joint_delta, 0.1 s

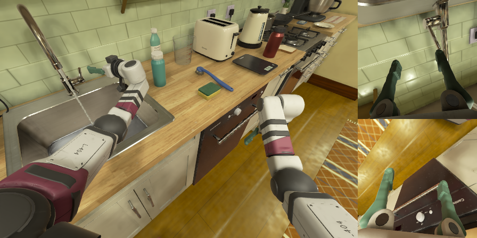R joints 52 6 61 11 -110 13, 562 -212 835, 0 0 -100, 0 100 0, 100. L joints 57 22 37 -58 -70 81, 636 502 1046, 31 94 -17, -95 32 0, 80. Torso joints 707. Camera 128 21 1357, 67 18 -72, 26 -97 0

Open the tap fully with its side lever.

done
